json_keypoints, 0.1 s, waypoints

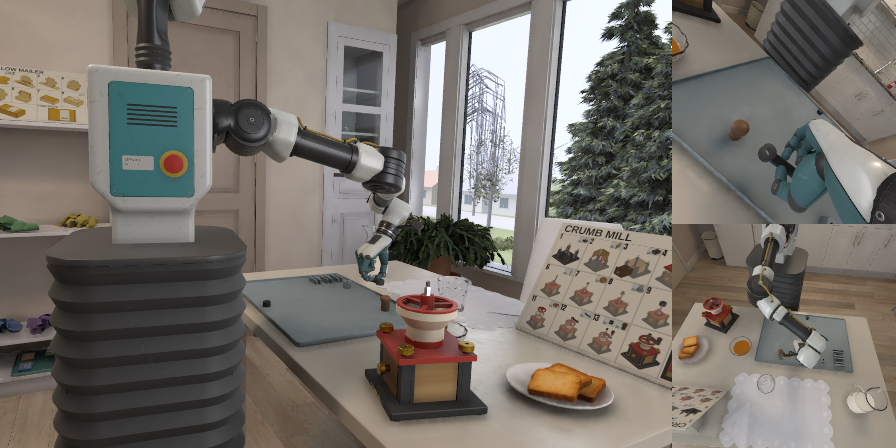R 229 -579 814, 0 0 -100, -29 96 0, 4, tips 18 32 108, 19 56 109, 6 45 63, -10 43 56, -22 42 51. Base. Camera -980 -33 1143, 94 -33 -12, -33 -94 3
{"arm": {"points": [228.5, -578.3, 933.9, 232.1, -590.0, 814.0, 225.2, -567.3, 813.9], "thumb": [18.4, 31.6, 107.6], "index": [18.5, 55.9, 108.8], "middle": [6.5, 44.8, 62.7], "ring": [-10.1, 43.2, 55.8], "little": [-22.0, 41.9, 51.1]}, "base": [0.0, 0.0, 0.000]}

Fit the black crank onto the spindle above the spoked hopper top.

{"arm": {"points": [228.5, -579.2, 937.4, 231.4, -588.3, 817.3, 225.5, -569.1, 817.4], "thumb": [17.0, 35.9, 102.9], "index": [20.7, 44.9, 102.4], "ring": [-10.2, 43.5, 55.5], "little": [-21.2, 40.7, 52.4]}, "base": [-0.1, -0.2, 0.001]}
